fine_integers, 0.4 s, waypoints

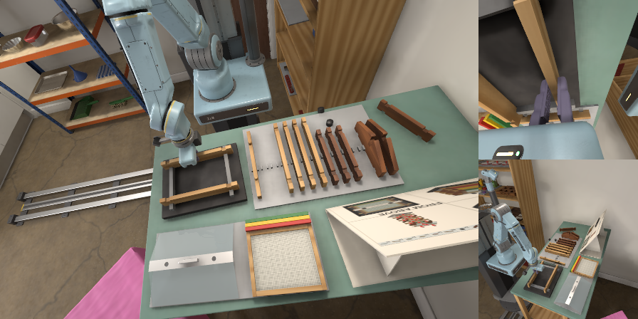R 420 -77 62, 0 1 -100, -100 -5 0, 11. Base. Camera 821 139 650, -51 -11 -86, 11 98 -19
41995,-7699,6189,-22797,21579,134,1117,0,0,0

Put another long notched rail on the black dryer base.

41993,-7707,6087,-22762,21575,142,2130,0,7,1
